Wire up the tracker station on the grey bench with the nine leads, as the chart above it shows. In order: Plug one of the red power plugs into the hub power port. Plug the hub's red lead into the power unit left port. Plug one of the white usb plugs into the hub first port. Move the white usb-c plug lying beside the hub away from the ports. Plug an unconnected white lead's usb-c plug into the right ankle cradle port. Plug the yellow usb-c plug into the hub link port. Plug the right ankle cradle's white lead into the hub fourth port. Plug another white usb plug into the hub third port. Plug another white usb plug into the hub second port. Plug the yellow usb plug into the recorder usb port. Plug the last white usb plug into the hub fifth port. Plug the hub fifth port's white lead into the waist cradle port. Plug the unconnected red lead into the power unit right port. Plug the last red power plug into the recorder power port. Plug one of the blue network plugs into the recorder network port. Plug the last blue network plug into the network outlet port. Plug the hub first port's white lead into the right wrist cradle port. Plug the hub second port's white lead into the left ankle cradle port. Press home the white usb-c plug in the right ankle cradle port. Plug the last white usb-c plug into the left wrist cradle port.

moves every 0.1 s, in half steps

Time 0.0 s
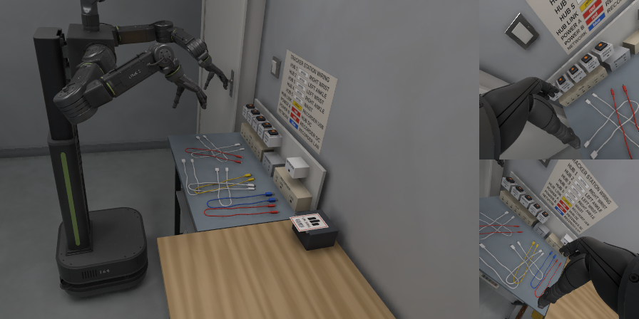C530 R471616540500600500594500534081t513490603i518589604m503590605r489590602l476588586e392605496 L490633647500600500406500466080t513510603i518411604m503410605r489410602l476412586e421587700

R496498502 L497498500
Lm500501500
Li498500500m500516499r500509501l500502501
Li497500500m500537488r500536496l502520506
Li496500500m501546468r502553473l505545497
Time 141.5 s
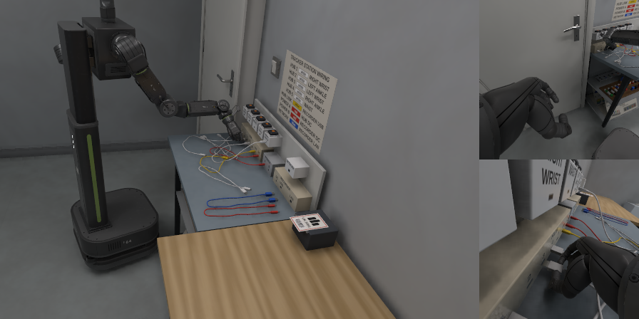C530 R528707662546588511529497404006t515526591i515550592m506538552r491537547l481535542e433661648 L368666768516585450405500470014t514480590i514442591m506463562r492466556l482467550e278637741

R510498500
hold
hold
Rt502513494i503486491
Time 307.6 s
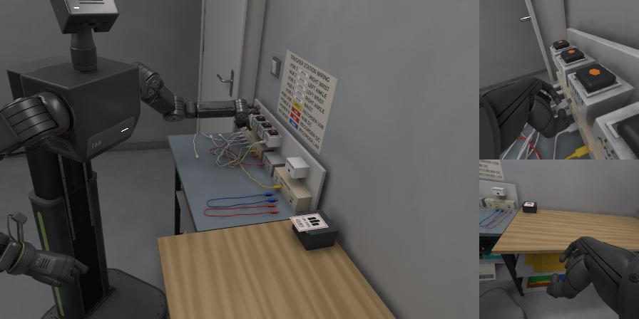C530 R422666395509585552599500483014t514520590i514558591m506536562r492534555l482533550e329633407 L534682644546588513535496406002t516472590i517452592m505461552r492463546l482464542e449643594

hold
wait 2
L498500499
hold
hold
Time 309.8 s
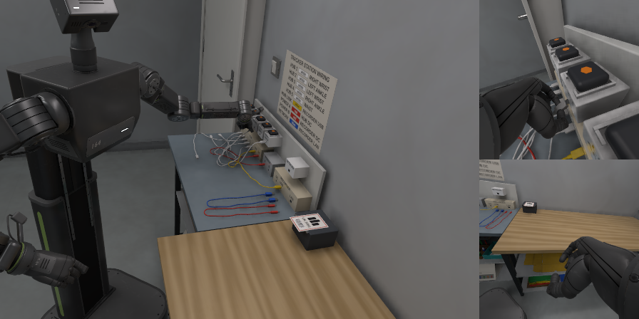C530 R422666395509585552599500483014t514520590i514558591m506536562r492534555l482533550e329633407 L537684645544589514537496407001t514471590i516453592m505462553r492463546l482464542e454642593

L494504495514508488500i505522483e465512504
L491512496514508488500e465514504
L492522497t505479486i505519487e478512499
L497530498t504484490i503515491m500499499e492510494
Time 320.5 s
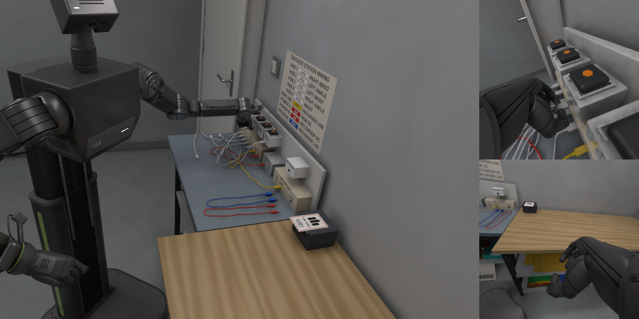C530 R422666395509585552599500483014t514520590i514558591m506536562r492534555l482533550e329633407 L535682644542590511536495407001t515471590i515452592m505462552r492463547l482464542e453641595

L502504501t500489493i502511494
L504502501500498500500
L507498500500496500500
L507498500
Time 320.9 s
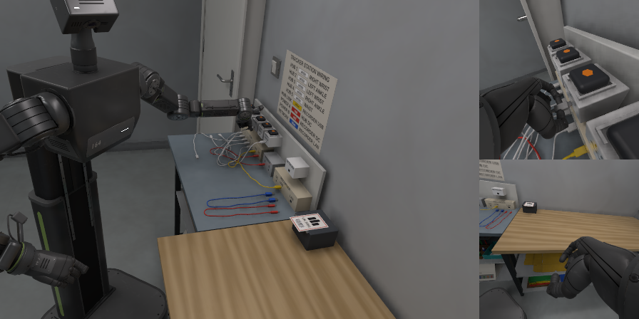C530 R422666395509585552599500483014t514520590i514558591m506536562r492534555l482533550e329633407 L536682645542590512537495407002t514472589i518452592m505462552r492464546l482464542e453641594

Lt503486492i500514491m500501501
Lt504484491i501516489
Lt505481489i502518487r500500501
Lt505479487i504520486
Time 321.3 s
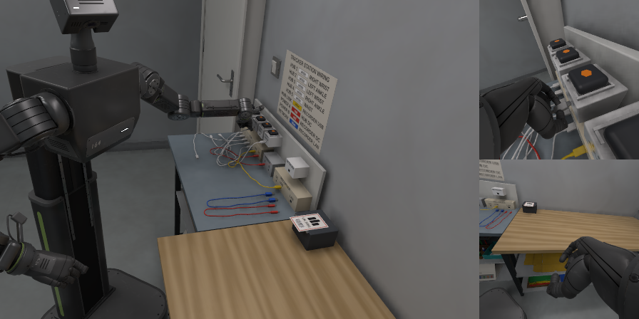C530 R422666395509585552599500483014t514520590i514558591m506536562r492534555l482533550e329633407 L536682645542590512537495407001t513471589i515452592m505462553r492464546l482464542e454641594

L502498501t505477484i505521483
Lt505476483i505522482
L502496501501500498500
L502494501501500496500t506476483i505522483
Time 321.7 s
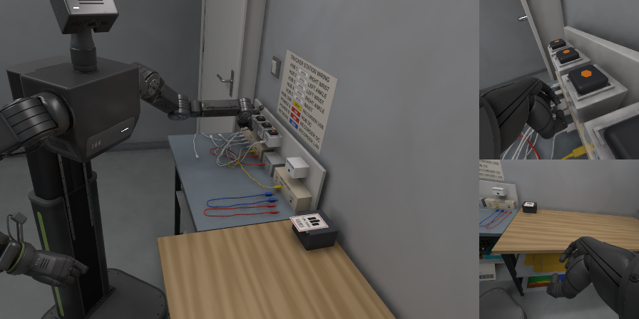C530 R422666395509585552599500483014t514520590i514558591m506536562r492534555l482533550e329633407 L536682645543590512537495407001t513471590i516453591m505462553r492464547l482464542e454641594

L502492501502500494500e491498506
L500492503502500491500e488498506
L500490500502500491500
L500488500503502490500
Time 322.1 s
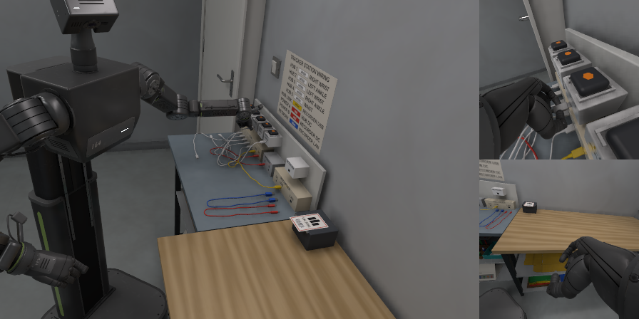C530 R422666395509585552599500483014t514520590i514558591m506536562r492534555l482533550e329633407 L536681645546588513537494407001t513471590i516453592m505462553r492464547l482464542e452641595

hold
L502488501503500492500
L502490501502500494500
hold
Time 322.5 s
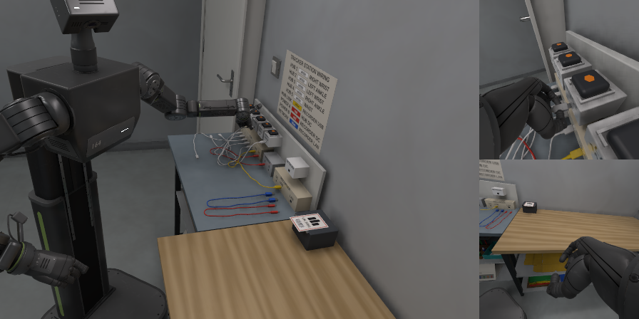C530 R422666395509585552599500483014t514520590i514558591m506536562r492534555l482533550e329633407 L536681645549586514537494407001t513471590i515453592m505462553r492464547l482464542e451641595

hold
hold
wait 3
L501492498
L501492498501502498500
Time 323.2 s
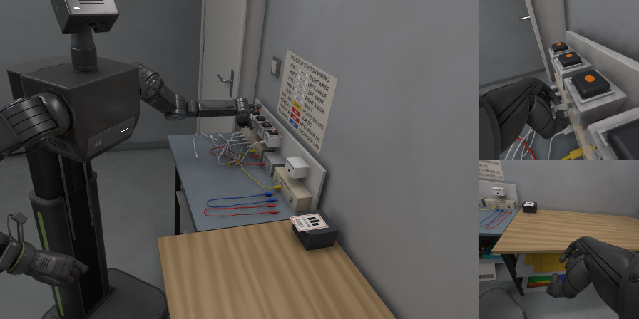C530 R422666395509585552599500483014t514520590i514558591m506536562r492534555l482533550e329633407 L536681645549586514536494407001t513471590i515453592m505462553r492464547l482464542e451642595

hold
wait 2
L500492500
hold
L498492499
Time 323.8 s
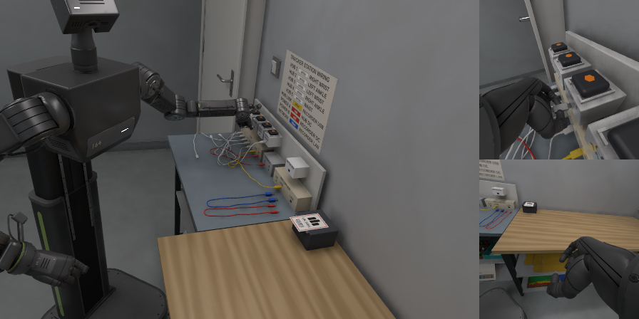C530 R422666395509585552599500483014t514520590i514558591m506536562r492534555l482533550e329633407 L536681645549586514536494407001t513471590i515453592m505462553r492464547l482464542e450642595

hold
hold
hold
hold
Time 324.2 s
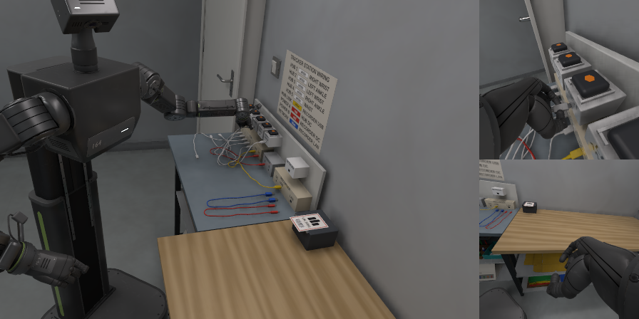C530 R422666395509585552599500483014t514520590i514558591m506536562r492534555l482533550e329633407 L536680645549586514536494407001t513471590i515452592m505462553r492464547l482464542e450642595

hold
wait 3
L500494500
L500496500t507476482
hold
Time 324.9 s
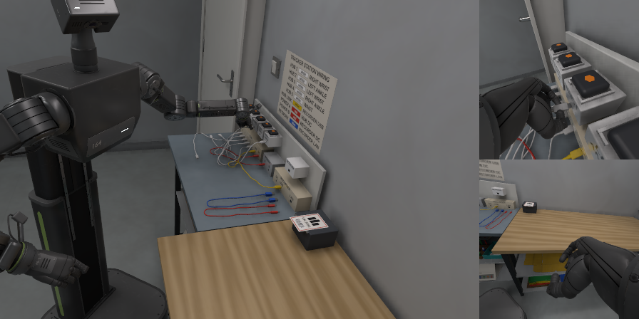C530 R422666395509585552599500483014t514520590i514558591m506536562r492534555l482533550e329633407 L536680645549586514536494407001t513471590i515452592m505462553r492464547l482464542e450642595

L499496502
hold
L500498503
hold
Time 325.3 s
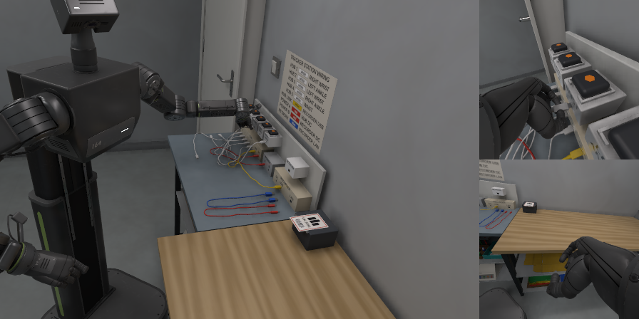C530 R422666395509585552599500483014t514520590i514558591m506536562r492534555l482533550e329633407 L536681645550586514535494407001t514471590i515453593m505462553r492464547l482464542e450642595

hold
hold
L499498502
L500500503
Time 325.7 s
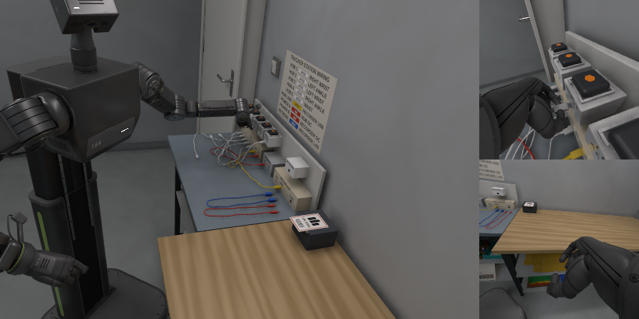C530 R422666395509585552599500483014t514520590i514558591m506536562r492534555l482533550e329633407 L536681645550586514535494407001t514471590i515453593m505462553r492464547l482464542e450642595

L502500501500498500500
L503500502500494500500
L506500502500492500500
L508498503500490500500
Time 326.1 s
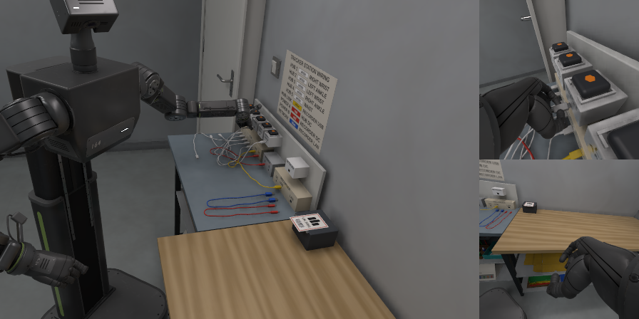C530 R422666395509585552599500483014t514520590i514558591m506536562r492534555l482533550e329633407 L536681645549586515538494408001t514471590i515453592m505462553r492464547l482464542e451642594

L510498503500490500500
L510496503500490500500
L510498503500492500500
hold
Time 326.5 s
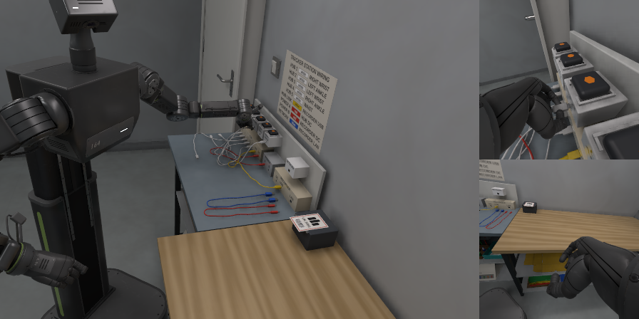C530 R422666395509585552599500483014t514520590i514558591m506536562r492534555l482533550e329633407 L537681645549586517542494410001t513471590i515452593m505462553r492464547l482464542e453642594

L509498504
hold
hold
hold
L508498503496500505500t508474480i506524479
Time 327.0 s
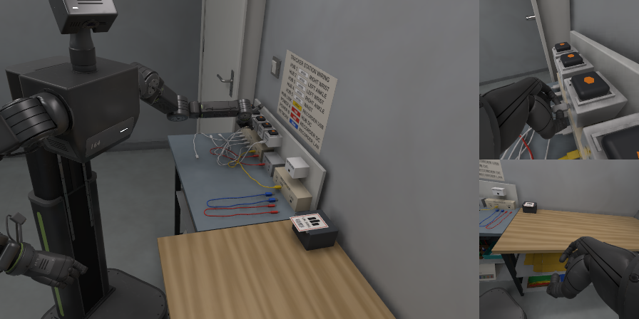C530 R422666395509585552599500483014t514520590i514558591m506536562r492534555l482533550e329633407 L537681645548586518543494410001t512471590i515452593m505462553r492464547l482464542e454642593

L507500500496502509500i507524479
L507500500495502514500
L507500500494500515500
L510500500495498514500
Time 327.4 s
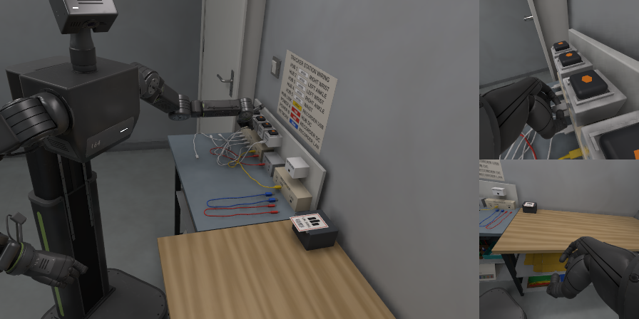C530 R422666395509585552599500483014t514520590i514558591m506536562r492534555l482533550e329633407 L537681645544589515542495410001t513471590i515452592m505462553r492464547l482464542e456640594

L512500501496496509500
hold
L513500502499496502500
hold
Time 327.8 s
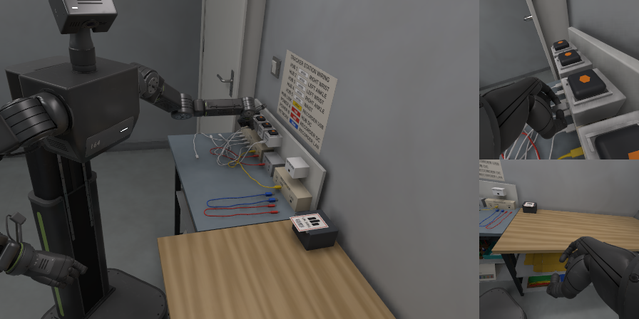C530 R422666395509585552599500483014t514520590i514558591m506536562r492534555l482533550e329633407 L537681645540590515544495410001t513471589i515452592m505462553r492464547l482464542e458639593

hold
L510502503
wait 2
L510500503499500504500
hold
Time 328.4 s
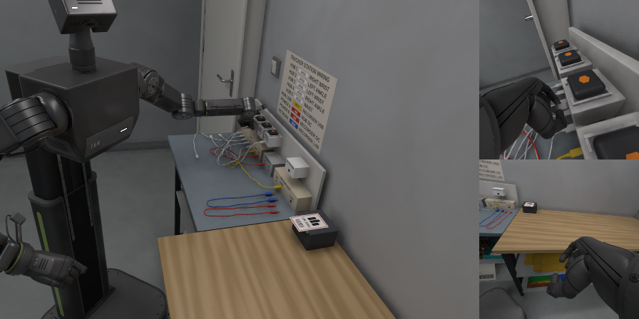C530 R422666395509585552599500483014t514520590i514558591m506536562r492534555l482533550e329633407 L537681645540590515545495411001t513471589i515452592m505462553r492464547l482464542e459639593

L510498503498500506500e512482507
Le510476513
L509498502498496503500
Le514478508
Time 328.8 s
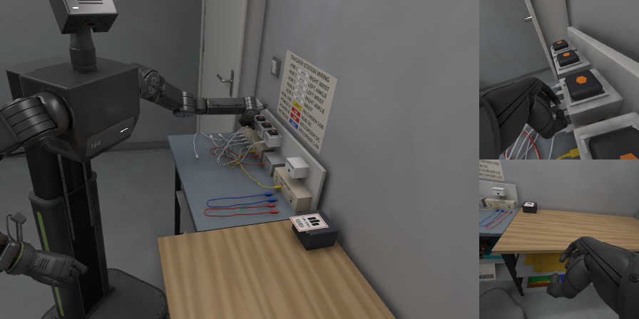C530 R422666395509585552599500483014t514520590i514558591m506536562r492534555l482533550e329633407 L538681645538591514546495411001t513471590i515452592m505462553r492464547l482464542e460637594

L510500503499494502500
L510500503500494500500e514482505
hold
L510500503
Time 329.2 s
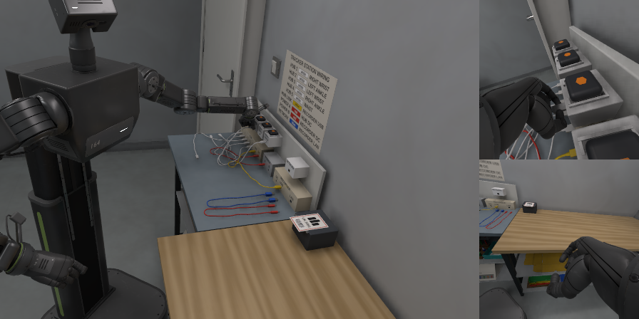C530 R422666395509585552599500483014t514520590i514558591m506536562r492534555l482533550e329633407 L538680645537592515549495413001t512471589i515452592m505462553r492464547l482464542e461635595

hold
hold
hold
L502502501500508500500
L496502499500516500500
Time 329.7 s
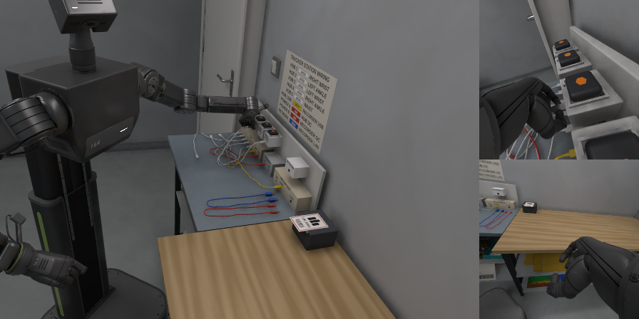C530 R422666395509585552599500483014t514520590i514558591m506536562r492534555l482533550e329633407 L538680645537591515548495413001t512470589i515452592m505462553r492464547l482464542e461634596

L493502500500520500500t510474480
L491500498499518502500
hold
hold
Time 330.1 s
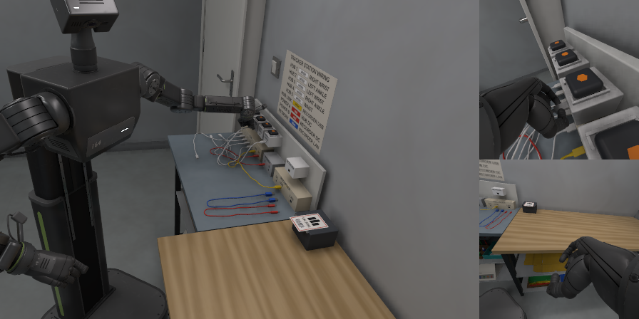C530 R422666395509585552599500483014t514520590i514558591m506536562r492534555l482533550e329633407 L537681645538592512540495408001t516471590i515453592m505462553r492464547l482464542e457635597

L498498499500502500500
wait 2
L497500500
hold
L494500498
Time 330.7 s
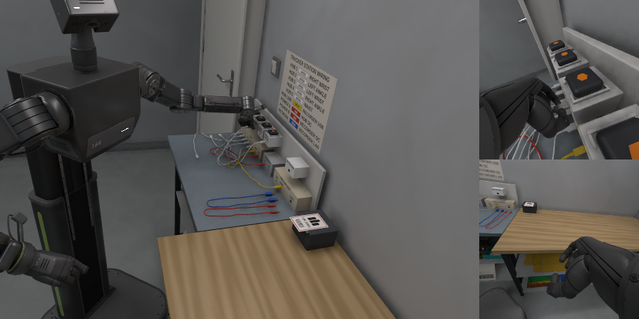C530 R422666395509585552599500483014t514520590i514558591m506536562r492534555l482533550e329633407 L537681645539592511539495408001t517471590i515453592m505462553r492464547l482464542e456635597

Lt503484490i504515490
L496500499t500498499i500502499
Lt499501500i500499500
Lt500501500i500499500
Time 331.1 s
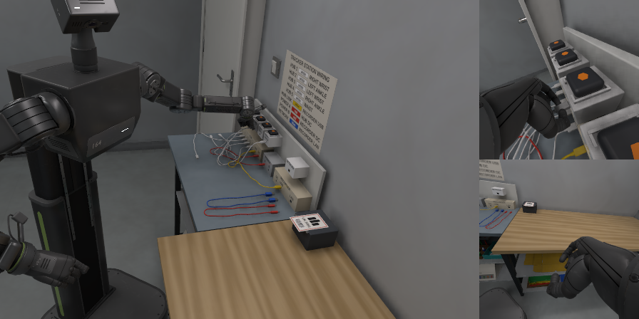C530 R422666395509585552599500483014t514520590i514558591m506536562r492534555l482533550e329633407 L537681645539592511539495408003t517473590i515451593m505462553r492464547l482464542e456635598

Lt500501500i500498500
Lt500502499
L498498499t499507500i499492499m500501503r500500501l500500502
L494492498t498506500i499493499m500500505r500502505l500501503
